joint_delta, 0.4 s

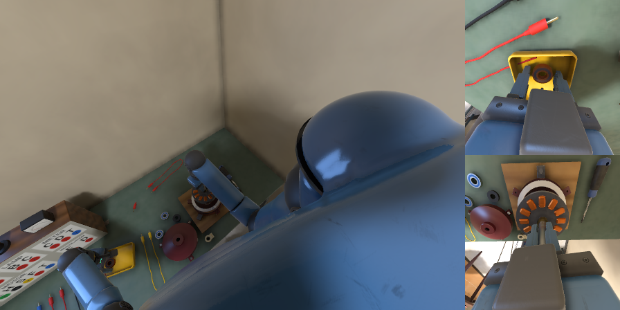R joints -11 2 109 0 -112 0, 434 -149 199, 0 0 -100, 19 -98 0, 16. L joints 21 13 64 0 -76 38, 467 366 19, 0 0 -100, 86 -52 0, 49. Torso joints 817. Base. Camera 88 -45 951, 44 -35 -83, -62 -78 0

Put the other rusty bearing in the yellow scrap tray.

R591490515500495410492 L448449652500401508507 B500500500
